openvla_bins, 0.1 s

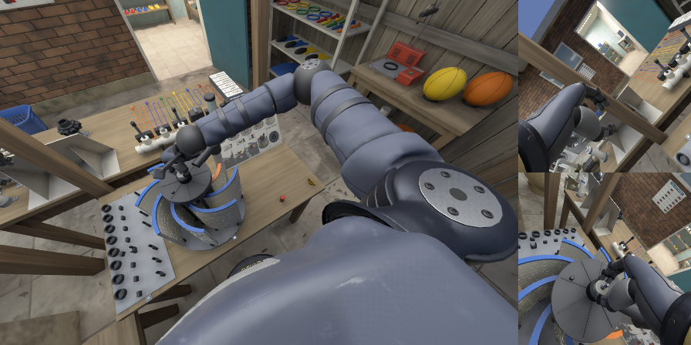R -268 1 594, -4 57 82, -88 -40 23, 24, tips 15 26 124, 23 65 125, 5 65 125, -10 43 56, -22 42 51. L -734 -3 498, -33 13 94, 18 98 -7, 34, tips 15 -22 124, 23 -71 125, 6 -71 126, -10 -40 66, -22 -39 60. Base. Head -30 58. Camera 1575, 0 -53 -85

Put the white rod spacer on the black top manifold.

128 128 127 128 128 128 25 127 123 129 129 131 128 128 130 128 128 128 128 128 128 128 128 128 128 128 128 128 91 128 128 128 128 128 128 128 128 128 128 128 128 128 128 128 128 128 128 128 128
